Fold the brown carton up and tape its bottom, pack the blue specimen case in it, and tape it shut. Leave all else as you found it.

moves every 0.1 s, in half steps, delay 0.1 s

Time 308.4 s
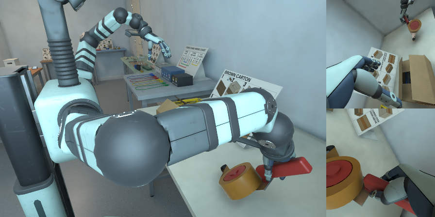C522 R563588352500600501577499563015t511524604i513552605m503550605r490546601e485531304 L490529490511599495411512545081t513510603i518410604m503410605r489410602e401508515

R506410527505506491500e508492509
R516418546512510484500t505530487i504478491r500498500
R527422561516512476500
R530426569518514473500
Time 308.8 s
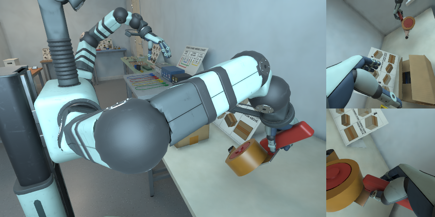C522 R567570359511599506580488558015t511524604i514552606m503550604r490544601e485528305 L490529490511599495411512545081t513510603i518410604m503410605r489410602e401508515

R529428573518516473500m500498499r500498499
R530426577519516472500
R529428576521516470500
R529430573519516469500
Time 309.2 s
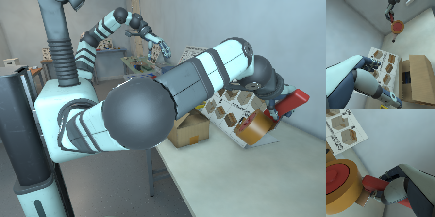C522 R575554375532593516581464546014t510524604i515552606m503549604r490542600e487523310 L490529490511599495411512545081t513510603i518410604m503410605r489410602e401508515

R524438569518516468500
R513450564518516465500t507531486
R502460561517514462500
R496466555516514461500
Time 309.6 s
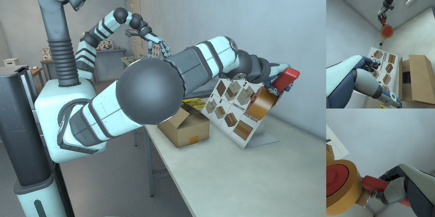C522 R581542390557580521574439530014t509524604i515552606m503549604r490542600e490518317 L490529490511599494411512545081t513510603i518410604m503410605r489410602e401508515

R493472553516514461500
R493474553514514459500
R493476547515512462500t510530487m500499500
R494482537512510471500
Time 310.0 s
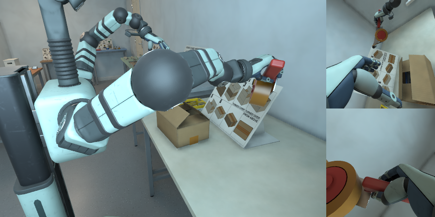C522 R581536402579557521555418516014t508524604i515552606m503549604r490542600e494516324 L490529490511599495411512545081t513510603i518410604m503410605r489410602e401508515

R496486520507506483500
Rt511531486
R497494497
R497496497504500498500
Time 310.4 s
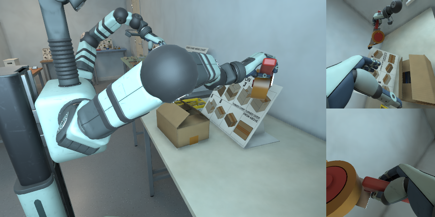C522 R581534406586548520546412511014t508524604i515552606m503549604r490542600e497515329 L490529490511599494411512545081t513510603i518410604m503410605r489410602e401508515

hold
Rt512531486m500500499
hold
R496498499500500500500t510527490i501484494m500501500
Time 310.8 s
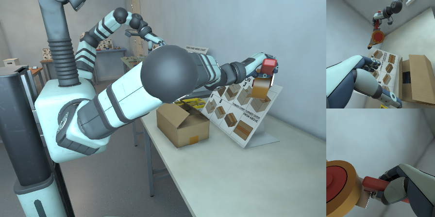C522 R581534406586547520546412510014t509524604i515552606m503549604r490542600e497515329 L490529490511599494411512545081t513510603i518410604m503410605r489410602e401508515

Rt523534487i503504500m499512504r500505503
Rt535542481i504536498m499539505r498524506
Rt539550471i505562481m500561494r494555499
Rt523547463i504555478m502564479r494566483
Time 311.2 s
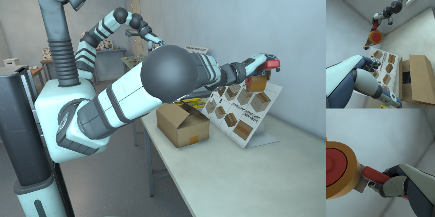C522 R581534406586547520546412511017t536543600i519572607m502573610r489558605e497515329 L490529490511599494411512545081t513510603i518410604m503410605r489410602e401508515

Rt505537465i503534478m502542478r497548481
R497496497t492528475i501513488r500525483
Rt495517484i500498501m500504496r501507494
Rt487510497i498465518m500479514r501493505
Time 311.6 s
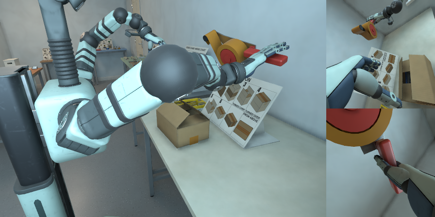C522 R581534406586547519546412512038t564573568i522620581m504626588r484617587e497515329 L490529490511599494411512545081t513510603i518410604m503410605r489410602e401508515

Rt482498510i497426507m500433514r503457516
Rt475487517i498422472m501411481r506421496
Rt466486513i499438459m501432451r506426462
Rt469495505i500473460r504456451
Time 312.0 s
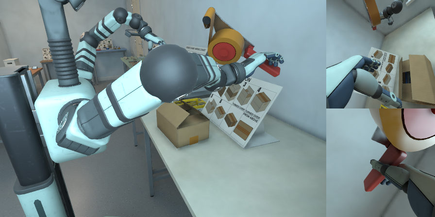C522 R581534406587546520545411511000t557558583i518546584m504546592r489556597e497515329 L490529490511599494411512545081t513510603i518410604m503410605r489410602e401508515

Rt471503500i499496478
Rt474510496i500500487m500500493
Rt478513494i500498491r500500495
Rt484523488i500497493m500500499r500501496
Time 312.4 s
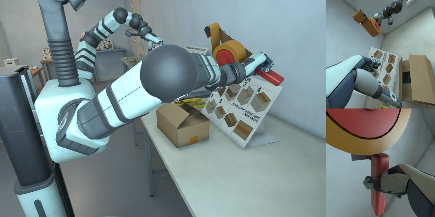C522 R581534406586547520545411511000t539529597i517540556m504535554r492531553e497515329 L490529490511599494411512545081t513510603i518410604m503410605r489410602e401508515

Rt490529484i500497494m501499500
Rt492536479i500497495m501497500
Rt493535480i500496496m501496499
Rt493539475m501495499
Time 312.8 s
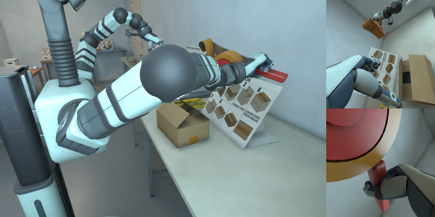C522 R581534406586546519545411511000t536527597i518540552m504537554r492532550e497515329 L490529490511599494411512545081t513510603i518410604m503410605r489410602e401508515

Rt492541471i501494496
Rt491542470m501496498
Rt490540471i501493496m501496499
Rt488539471m500496498
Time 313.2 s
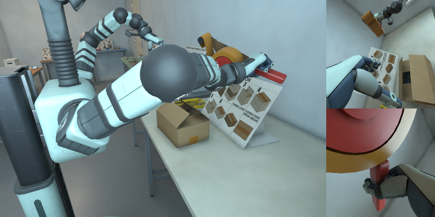C522 R581534406586546520545411511000t540529595i518540552m505534554r492532549e497515329 L490529490511599494411512545081t513510603i518410604m503410605r489410602e401508515

Rt487540469i500493496
Rt485539470i500492496
Rt485539471
Ri500491496
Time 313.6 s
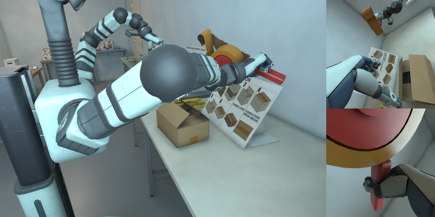C522 R581534406586546520545411511000t541531593i518539551m505532554r492532549e497515329 L490529490511599494411512545081t513510603i518410604m503410605r489410602e401508515

Rm500499499
Rt485539470
R498492499i501491496
Ri501490496m501500499
hold
Rt485539470i501489496
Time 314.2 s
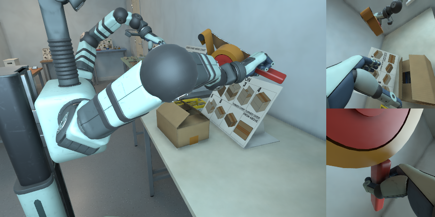C522 R581533406586546520545411511000t541531594i517538551m505533553r492532549e497515330 L490529490511599494411512545081t513510603i518410604m503410605r489410602e401508515

R497496497
Ri501489496
Rt484539470i501489496 B500503502
Ri501488496 B502512510
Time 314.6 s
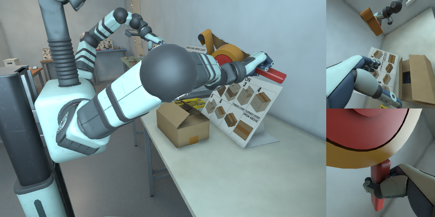C522 R581533406586546520545411511000t541530594i518537551m505533553r492532549e497515329 L490529490511599494411512545081t513510603i518410604m503410605r489410602e401508515

B504526522
R494494510m499500501 B506539534
B507549542
Rt486539471i501488495 B507556547
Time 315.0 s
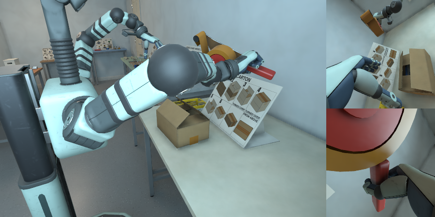C522 R578533424585546525544411514000t539529595i517536551m505534552r492532549e499515345 L483529503511599496409512540081t513510603i518410604m503410605r489410602e391508524

R494496500503502503500t486540470 B507557548
R497494492505502504500t487539471 B507554546
R499496489t487541469m501499502 B506547540
B505537532
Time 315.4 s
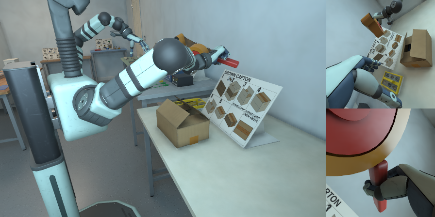C522 R565533474581547536542411520000t537527595i517535551m504534552r492532549e499515382 L459529538512599496404513526081t513510603i518410604m503410605r489410602e367508544

Rt487541470 B503524521
B502510509
Rt488543468m500499502
Rt488543468i501489496
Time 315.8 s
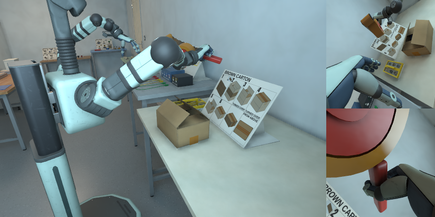C522 R556533496578547541541412522000t536526596i517535551m505534553r492532549e497515399 L446529553513599497403513519081t513510603i518410604m503410605r489410602e355508552

R500498497502498504500
R492496506
Ri502489497m500498501
hold
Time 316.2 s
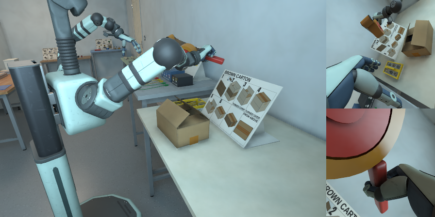C522 R558533494578547542541412522000t535526596i517534550m504534554r492532549e497515399 L448529551512599498403512520081t513510603i518410604m503410605r489410602e355508552

Ri502490498
Rm501498501
hold
R497496495
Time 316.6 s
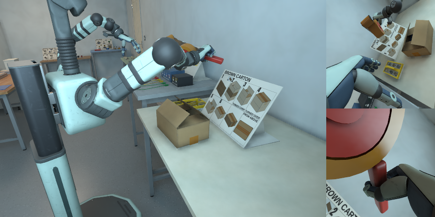C522 R557533495578547542541412522000t535526596i517534550m504534554r492532549e497515399 L448529552512599498403512520081t513510603i518410604m503410605r489410602e355508552

R499498483i501490499
R503500463502502501500
R508504440500504500500i501491499
R512504423500504500500
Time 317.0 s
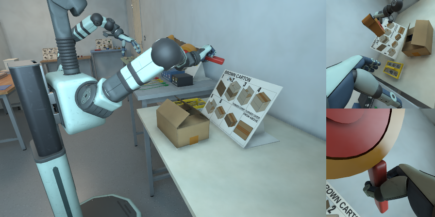C522 R558533491578547541541412522000t535526596i517534550m505534554r492532549e497516395 L448529552512599497403512520081t513510603i518410604m503410605r489410602e355508552

R515504417499504502500t490543468i501491500
R513506416497504500500t489543468
R512506417498504499500t490543468m500498500
R512506420500504500500t489543468e490572430
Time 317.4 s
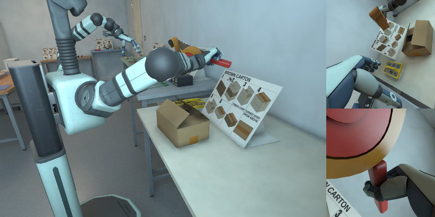C522 R561535474580546538541411523000t536526596i517534550m505534554r492532549e494521380 L448529552512599498403512520081t513510603i518410604m503410605r489410602e355508552

R512506423500504500500i501491501e493598432
R512506420500504500500e488610438
R512506420500504500500e480606447
R511506421501504498500i500492502
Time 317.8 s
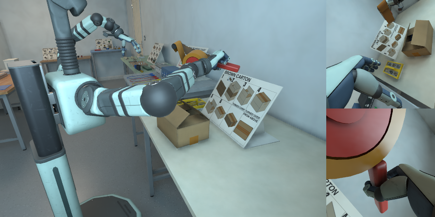C522 R564537457582546534540411523000t536526596i517534550m504534554r492532549e491541365 L448529552512599498403512520081t513510603i518410604m503410605r489410602e355508552

R511506421498504499500m501498499
R511504421498504499500e469572475
R512506420500506500500e468564479
R513508418500506500500i501492503e465558480
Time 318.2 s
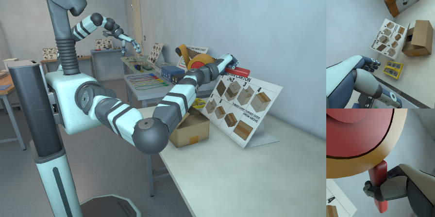C522 R567539439584544531538411524000t536526596i517534551m505534554r492532549e484561357 L448529551512599498403512520081t513510603i518410604m503410605r489410602e355508552

R509506420500506500500
R505512422499506502500
R502516425497506500500
R501520423497506500500
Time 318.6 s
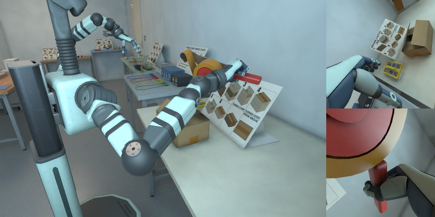C522 R570542421586543526538411524000t536526596i517534551m505534554r492532549e477574354 L448529551512599498403512520081t513510603i518410604m503410605r489410602e355508552

R500522425497506500500i501493504m500498498
R498522424497506500500
R498524424497506500500
R498522424497506500500m500497498
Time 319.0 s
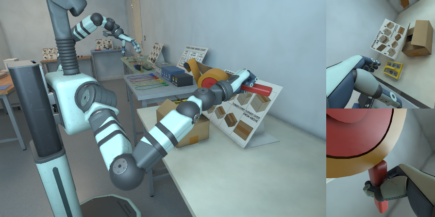C522 R571547404588543520537411526000t536526596i517534551m505534554r492532549e468583353 L448529551512599498403512520081t513510603i518410604m503410605r489410602e355508552

R500522425497506500500i501493505
R498522426497506500500
R497524425497506500500
R498522424497508500500
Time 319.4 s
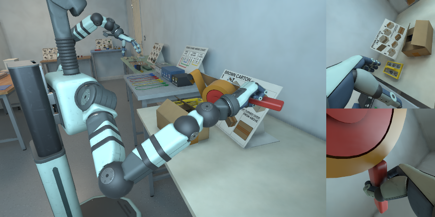C522 R571553387590542515537411527000t536526596i517534551m504534554r492532549e461587352 L448529551512599498403512520081t513510603i518410604m503410605r489410602e355508552

R499522422497508500500m500497497
R498524426496506499500i501494506
R499528438496506502500e486508501
R500530449495504503500
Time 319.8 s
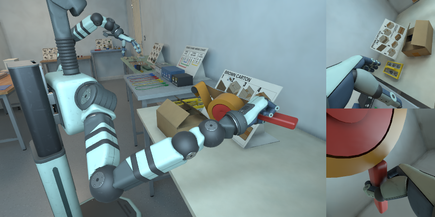C522 R571559370591541509537412529000t536526596i517534551m504534554r492532549e456589351 L448529551512599498403512520081t513510603i518410604m503410605r489410602e355508552

R500536473493502505500
R499546492491502508500m501498497
R500548503491502508500
R500550506491500508500
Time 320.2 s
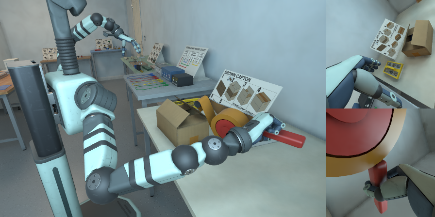C522 R571568363590543504539415535000t536527596i517534551m504534554r492532549e453590351 L448529551512599498403512520081t513510603i518410604m503410605r489410602e355508552

R500550506492500509500i501494506m501497497
R500550506492500509500e497508503
R500550506491500508500
R502550507489500509500i501494507
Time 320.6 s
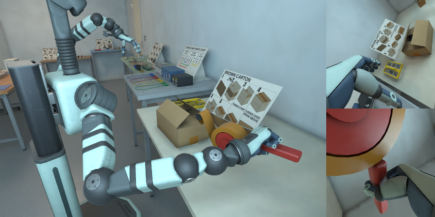C522 R572580364588547500543420542000t536527596i517534551m505534553r492532549e452591351 L448529551512599498403512520081t513510603i518410604m503410605r489410602e355508552

R502550507489500509500
R500546506491500508500
R499538504493500508500
R497526503496500507500
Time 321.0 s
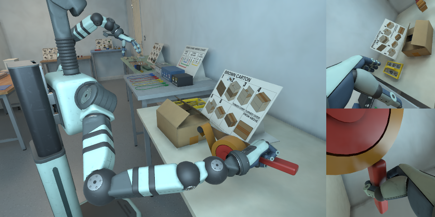C522 R573592365586551496546426549000t536527596i518534551m505534553r492532549e452592351 L448529551512599498403512520081t513510603i518410604m503410605r489410602e355508552

R497512503499500504500m500496497
hold
R497496500
hold
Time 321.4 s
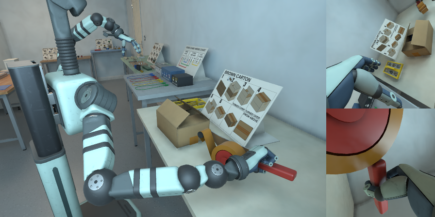C522 R573596366585552494548429551000t536527596i518534552m505534553r492532549e452592351 L448529551512599498403512520081t513510603i518410604m503410605r489410602e355508552

Rm500496498
R497498500
R497500500i500495507
R497502500
R497504500
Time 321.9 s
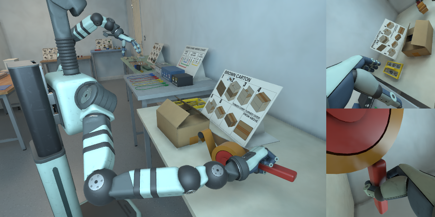C522 R573597365585552494548429551000t536527596i517535552m505533553r492532549e452592351 L448529551512599498403512520081t513510603i518410604m503410605r489410602e355508552

R496506502m500497498e498496499
R496492502i500494506
hold
hold
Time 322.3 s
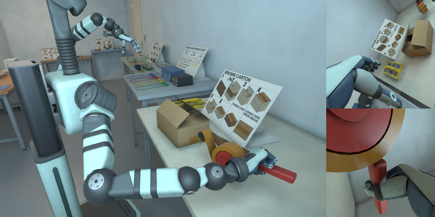C522 R573597365585552494548428551000t536528596i517535552m504533553r492532549e452591351 L448529551512599498403512520081t513510603i518410604m503410605r489410602e355508552

hold
Rt489541467
Rt489542468m501497499
R497496500500500503500t489541467
R497498503496500507500t489542468
R499500507490502515500t489541467i501494505e508486494
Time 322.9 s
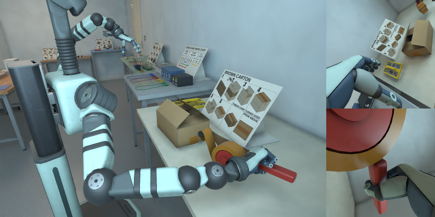C522 R573597365585553493548429552000t536528596i517535552m504533553r492532549e452591351 L448529551512599498403512520081t513510603i518410604m503410605r489410602e355508552

R502500510484502521500t489541468
R504502511482502524500
R504504511479500524500m501497500
R504504511478500526500
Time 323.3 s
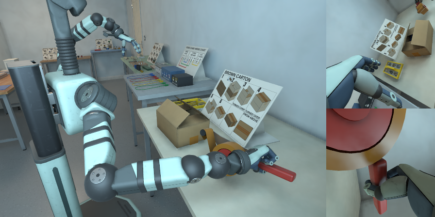C522 R574599367576563485558444560000t537528596i517535552m505533553r492532549e454586349 L448529551512599498403512520081t513510603i518410604m503410605r489410602e355508552

R502504510480502525500t488541468
R504504511480504525500i500493505
R505504510478504526500
R506502511478502526500i500493504
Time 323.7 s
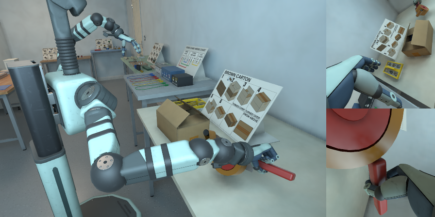C522 R575601369565571472566466567000t536528596i517535552m505533553r492532549e460577347 L448529551512599498403512520081t513510603i518410604m503410605r489410602e355508552

R505504510480502525500
R505504510482502524500m500498501
R505506507480502523500
R503508505481504521500
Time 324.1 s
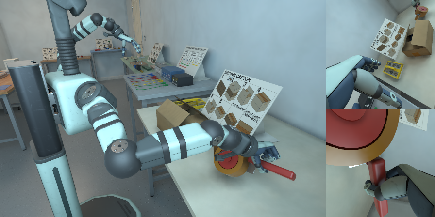C522 R576603370552575459571489570000t536529596i517535553m505533552r492532549e469568348 L448529551512599498403512520081t513510603i518410604m503410605r489410602e355508552

R503508505484504521500
R502508507484502521500i500492503
R502506507481502521500m500499502
R502506507484502518500t489540468i500492502
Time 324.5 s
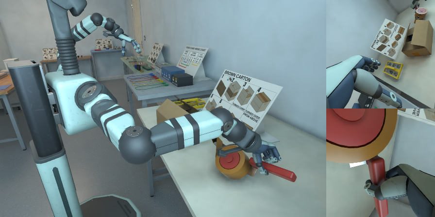C522 R577605370541575447572509568000t536529596i517535553m505533553r492532549e478562352 L448529551512599498403512520081t513510603i518410604m503410605r489410602e355508552

R502506504490502515500
R499504502492502512500
Ri500492501
Rm500500502
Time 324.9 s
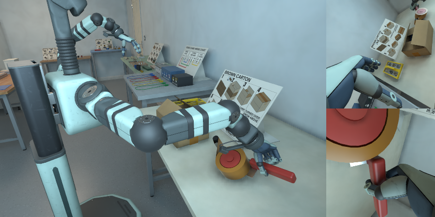C522 R578607371533573440572522566000t536529596i517535553m505533553r492532549e484557357 L448529551512599498403512520081t513510603i518410604m503410605r489410602e355508552

hold
Ri501492500
hold
Rm500500501
R497496503
Ri500491499
hold
R496496502
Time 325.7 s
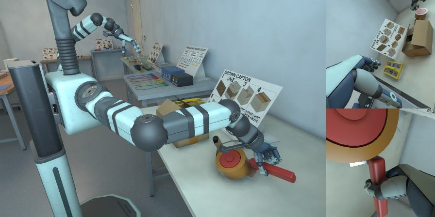C522 R578607371533573440572522566000t536529596i517535553m504533554r492532549e485557357 L448529551512599498403512520081t513510603i518410604m503410605r489410602e355508552

Ri501491498
Rm501500501
R497500500499500504500
R499504502496500510500m500501500
R502510504493502517500i501491497
R503514503491504522500
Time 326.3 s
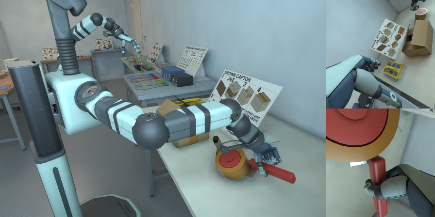C522 R578608371531573439571525566000t536530596i517535553m505534554r492532549e486556359 L448529551512599498403512520081t513510603i518410604m503410605r489410602e355508552

R503516503490504526500
R502516501490504526500
R502512504490504523500i500491496
R500510503490504523500
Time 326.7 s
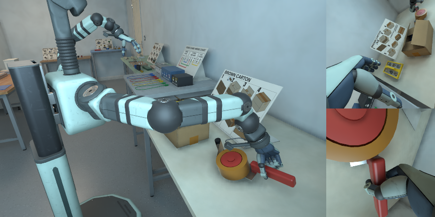C522 R579612372516572433567542561000t536530596i517535553m505534554r492532549e496550369 L448529552512599498403512520081t513510603i518410604m503410605r489410602e355508552

R500506503491502522500i500490496
R500506503490502520500
R497506503490502520500
R497508503493502520500
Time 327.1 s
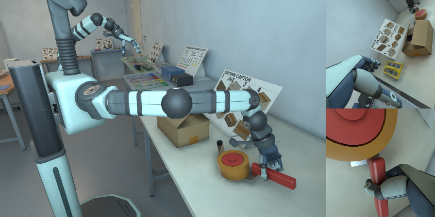C522 R579614372503568426561557555000t536530595i517535552m505534554r492532549e504547384 L448529551512599498403512520081t513510603i518410604m503410605r489410602e355508552

R496508502495502517500t488539469i501490497
R497502503495502512500
R497496503t488537471i502491497
R495494503499500502500t488539469
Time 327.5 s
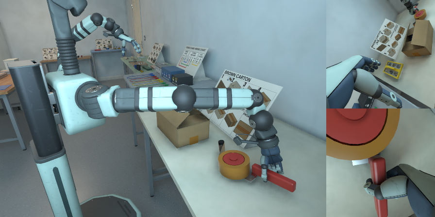C522 R580616372494564423553567552000t537531594i516534551m505534554r492532549e510552402 L448529551512599498403512520081t513510603i518410604m503410605r489410602e355508552

Rt488538470i502491498
Rt487536471
R493496499499502502500t487538470i503491498
Rt487536472e500494497
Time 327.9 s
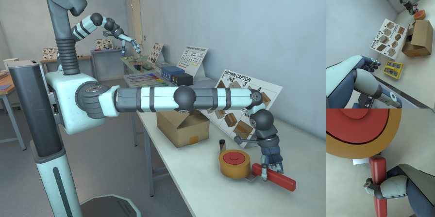C522 R580616372494563423553568551000t538531593i517534551m505534554r492532549e510553405 L448529551512599498403512520081t513510603i518410604m503410605r489410602e355508552

Rt487537470
Rt487536472i503491499
R493494502t487537470
R495492503t486536472
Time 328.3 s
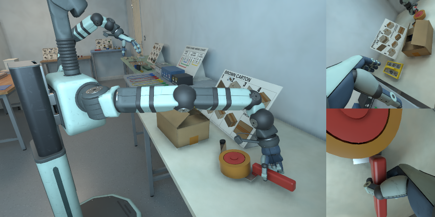C522 R580616372494563422553568550000t538531593i517534551m505534554r492532549e510552404 L448529551512599498403512520081t513510603i518410604m503410605r489410602e355508552

R497490503t486537471
R497490503t486538469
R496490505t486536472i502491500
Rt486537470
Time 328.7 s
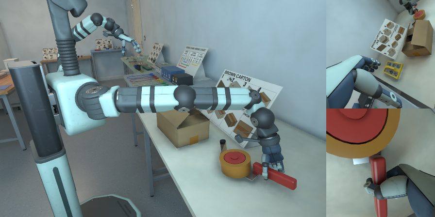C522 R581615372494563422553568550000t538531593i517534551m505534554r492532549e510553406 L448529552512599498403512520081t513510603i518410604m503410605r489410602e355508552

Rt487538469
Rt487537470
Rt486536472
Rt486537471
R492496501500500500500t496519494i500501503
Rt494517497i500497509m500499502
